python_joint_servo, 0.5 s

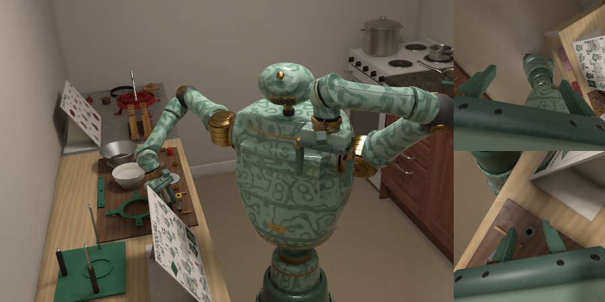R joints 84 126 -117 118 -93 72 -130, 121 -475 105, 1 42 -91, 100 -2 0, 45. L joints 163 44 -119 102 -88 126 -173, 356 233 544, 7 0 -100, 0 -100 0, 110. Torso joints 385. Base. Camera 1330 595 1168, -74 -48 -47, -52 85 -6
right.servo_j([1.468, 2.196, -2.044, 2.053, -1.629, 1.249, -2.270])
right.gripper.move(0.045)
left.servo_j([2.837, 0.760, -2.072, 1.781, -1.540, 2.191, -3.015])
left.gripper.move(0.110)
torso.move(0.385)
base.move(0.000, 0.000, 0.000)

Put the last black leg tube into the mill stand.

right.servo_j([1.486, 2.167, -2.096, 2.021, -1.616, 1.211, -2.271])
right.gripper.move(0.000)
left.servo_j([2.838, 0.758, -2.072, 1.780, -1.540, 2.192, -3.015])
